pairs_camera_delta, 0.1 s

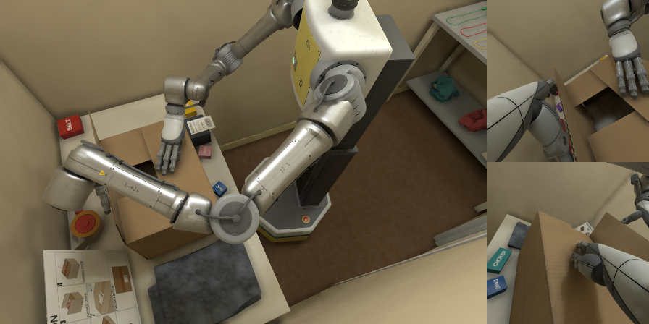R -234 -36 1008, -5 62 79, -18 77 -61, 40, tips 30 104 101, 29 155 105, 4 165 111, -19 156 105. L -400 65 799, -3 48 87, 45 79 -42, 104, tips 6 39 114, 22 -143 111, 6 -142 112, -11 -143 108. Base. Camera 1886, 2 -49 -87

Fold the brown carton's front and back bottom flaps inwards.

R: position x=+0 y=+1 z=+1 rotation rx=+0.4 ry=+0.3 rz=+0.2 grip=+1 thumb thumb_x=-1 thumb_y=-2 thumb_z=+3 index index_x=+0 index_y=+0 index_z=+0 middle middle_x=-1 middle_y=+0 middle_z=+0 ring ring_x=+0 ring_y=+0 ring_z=+0 | L: position x=+21 y=-1 z=+18 rotation rx=-0.4 ry=+0.5 rz=+0.5 thumb thumb_x=+0 thumb_y=+0 thumb_z=+0 index index_x=+7 index_y=+2 index_z=+2 middle middle_x=+0 middle_y=+1 middle_z=+1 ring ring_x=+0 ring_y=+0 ring_z=+0 | base forward=+0 left=+0 turn_left=+0.0
